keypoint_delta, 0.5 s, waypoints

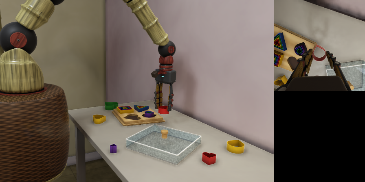R 141 350 1221, 0 100 0, 73 0 -68, 52. Base. Camera 446, 0 22 98, 100 -2 0

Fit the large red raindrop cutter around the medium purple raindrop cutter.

R443500554537501518463501485 B500500500
